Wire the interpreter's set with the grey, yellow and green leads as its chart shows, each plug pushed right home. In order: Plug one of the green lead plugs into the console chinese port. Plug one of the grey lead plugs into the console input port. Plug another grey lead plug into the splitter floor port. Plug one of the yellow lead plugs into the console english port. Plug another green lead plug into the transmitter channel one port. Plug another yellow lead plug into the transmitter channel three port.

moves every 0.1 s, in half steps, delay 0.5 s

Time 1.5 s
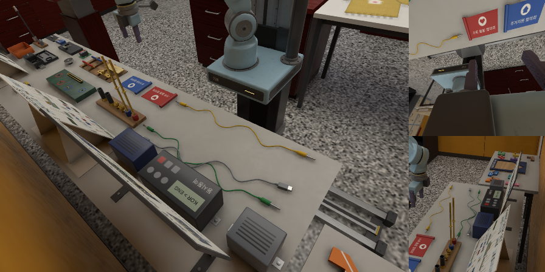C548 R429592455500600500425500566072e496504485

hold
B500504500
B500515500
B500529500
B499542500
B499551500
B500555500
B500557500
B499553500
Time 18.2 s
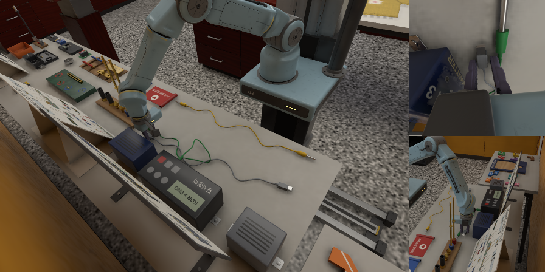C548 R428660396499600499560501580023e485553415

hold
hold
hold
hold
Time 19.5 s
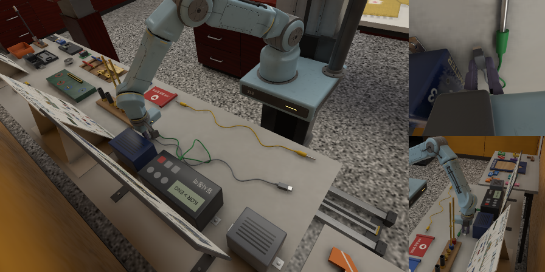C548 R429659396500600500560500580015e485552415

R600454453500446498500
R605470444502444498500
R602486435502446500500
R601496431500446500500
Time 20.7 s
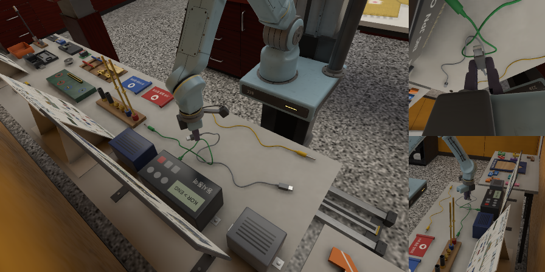C548 R483638367500600500461500592015e516526410

R520534446500484500500
R506524464
R500512482
hold
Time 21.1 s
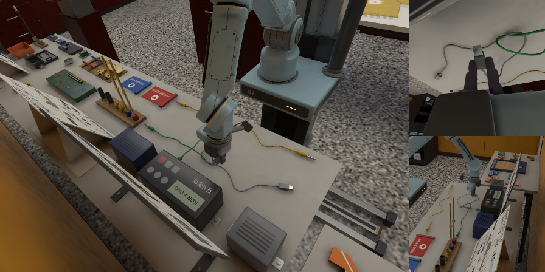C548 R500647346500600500427500568015e520534397

hold
hold
hold
R494498503
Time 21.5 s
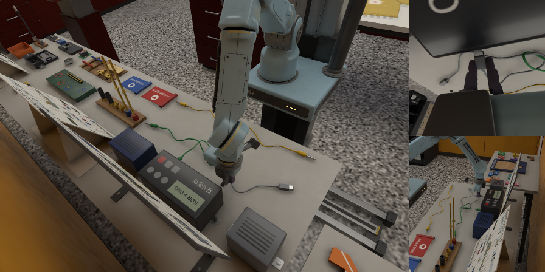C548 R501652339500600500424500565015e520541391

R487498505
R481498504500502500500
R482500500
R485500492
R487500488
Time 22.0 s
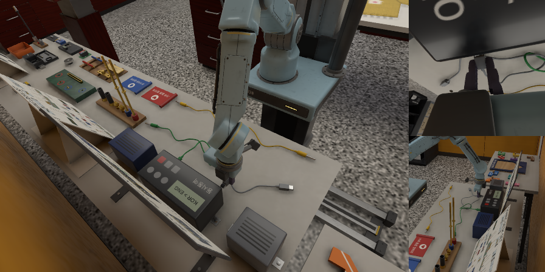C548 R501651339500600500424500565015e520541391

R489500489
R489500491
R491500491
R493500491
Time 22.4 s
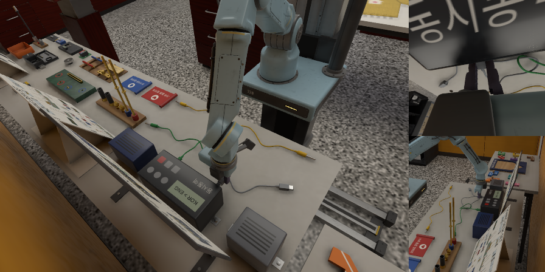C548 R497651339500600500424500565015e518542392

R491500489498500500500
R487498486
R486498484
R488500484
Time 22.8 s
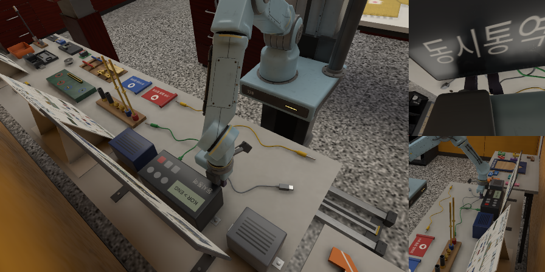C548 R495651337500600501425500566015e517543391

R488500484
hold
R494500495
R498500500
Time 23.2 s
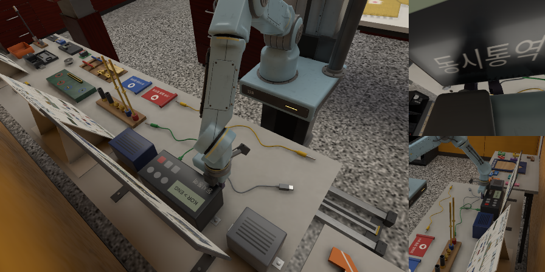C548 R494651335501600501425500566015e516545390

R500500500
hold
R500498500
hold
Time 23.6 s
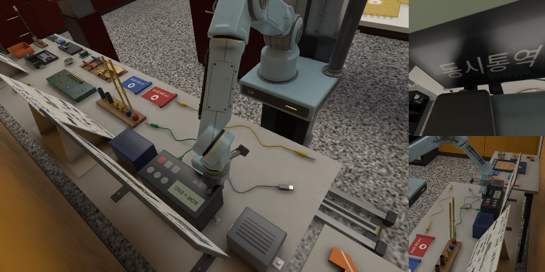C548 R493651335501600501425500566015e516545390

R500498502500500500514
hold
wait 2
R500498500
R506486501
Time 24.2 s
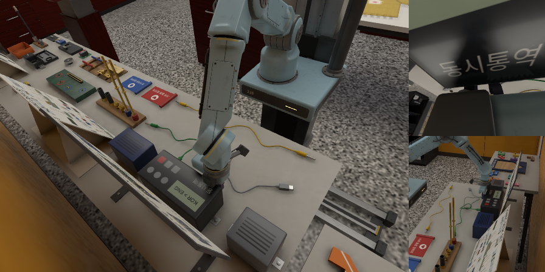C548 R493651335500600500424500565015e516545390

R512472501
R517464506500492500500
R521464510500482500500
R529466513500460500500
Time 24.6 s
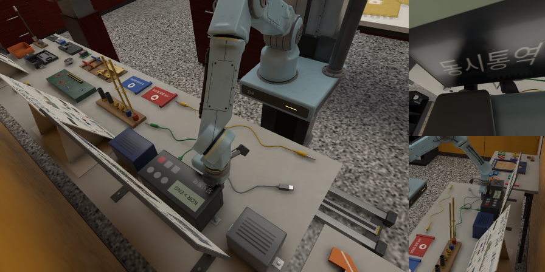C548 R493651335500600500424500565029e516545390

R541470515500438500500e499472528
R549478514500426500500
R555488512500424500500
R559496509500422500500
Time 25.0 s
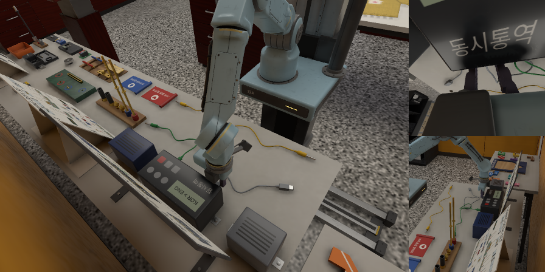C548 R496645336500600500422500562029e518539393

R557502509500424500500
R556508506500424500500
R556512506500424500500
R556514504500424500500
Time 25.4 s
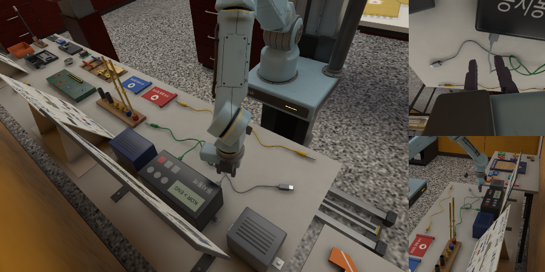C548 R505639339500600500402500520029e519534398

R554518502500424498500
R552522500500424498500
R550524500500426500500
R550524500500430500500
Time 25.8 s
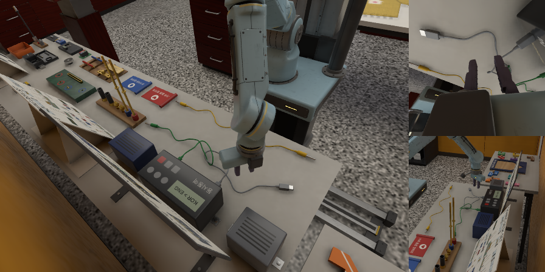C548 R518640340500600500407500462029e520533398

R544526499500440500500
R534526498498462500500
R529522495498482500500
R518512498500494500500
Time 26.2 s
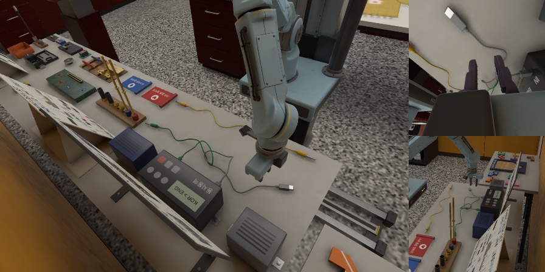C548 R530645340500600500444500417029e520536395

hold
hold
hold
hold
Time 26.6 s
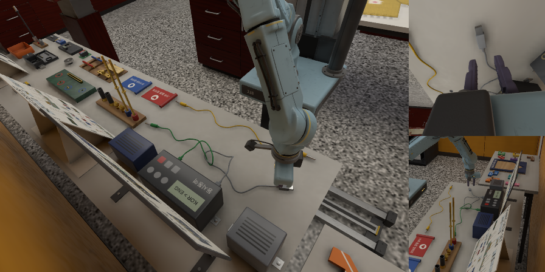C548 R539650340500600500479500402029e522539391

R500518498
R498536496500502498500
R499542494
R499534494500500500471
R500520496
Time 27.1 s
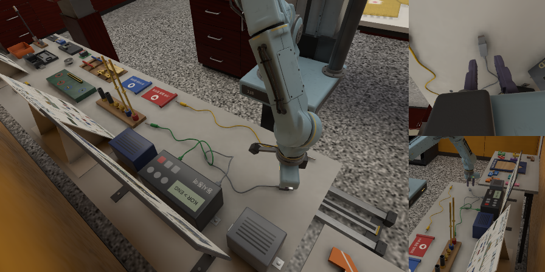C548 R540651340500600500480500402029e523539391

R500510500
hold
hold
hold
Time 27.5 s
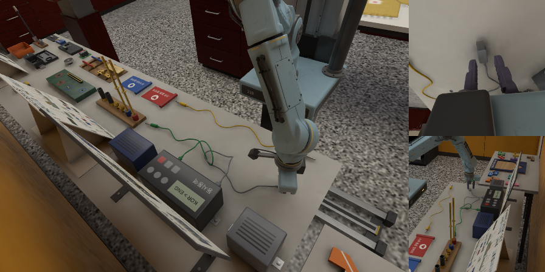C548 R540658339501600500479500402029e522545386

hold
R500486498500510500500
R499470494500522500500
R499462490500542500500
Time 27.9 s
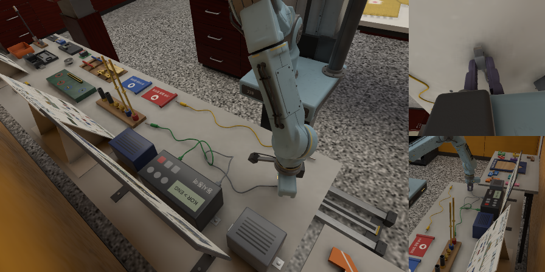C548 R540660338500600500479500402015e522546386

R500464484500560500500
R499466476502570500500
R497470470502574500500e520492498
R498478464500576500500e521500492
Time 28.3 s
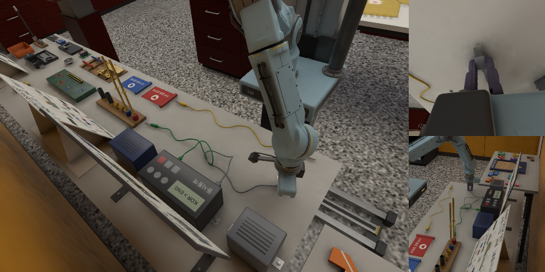C548 R540657338500600500471500404015e523543387

R499484460500574502500e526504487
R499490458502574502500
R499494456502576500500
R497498455500576500500
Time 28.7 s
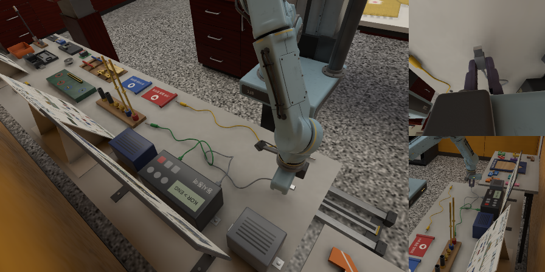C548 R539650334500600500433501425015e527540388

R497502455500574500500
R497506457500574500500
R497508457500574502500
R496510461500568502500
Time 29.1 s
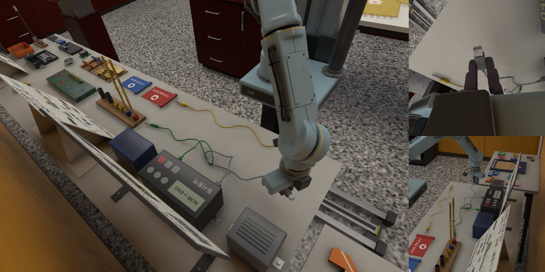C548 R539647325500600500404500473015e533542384

R498514466500560500500
R497516470500542500500
R497516473500522500500
R498510484
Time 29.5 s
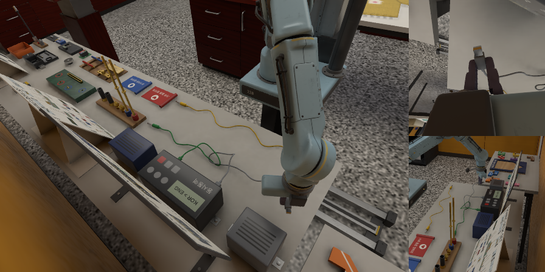C548 R538648315500600500405500530015e539547379

hold
hold
hold
hold
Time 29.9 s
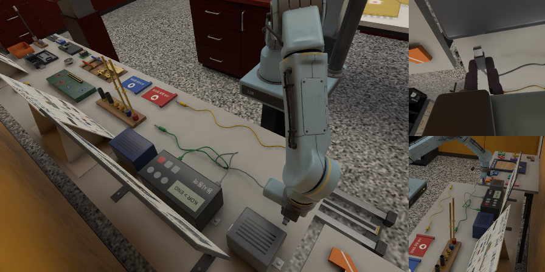C548 R538650308500600500423500564015e542554374

R494500503500502500500
R487500507
R481498506498502502500
R482498502
